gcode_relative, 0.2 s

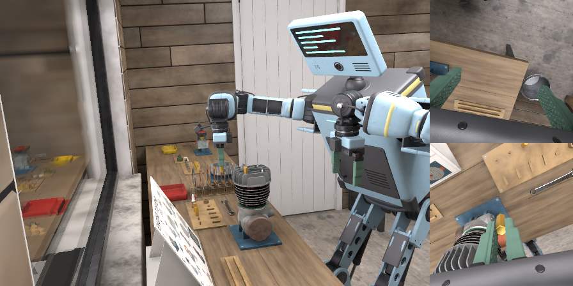R 523 -271 262, 0 0 -100, -54 -84 1, 12. L 390 205 302, 0 -1 -100, 34 94 -1, 110. Base. Camera 1253 959 672, -49 -84 -23, -86 51 -6

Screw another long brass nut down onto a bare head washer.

T1 G91 G1 X-18.8 Y30.5 Z33.3 A0.1 B-0.1 C23.7 S0.3
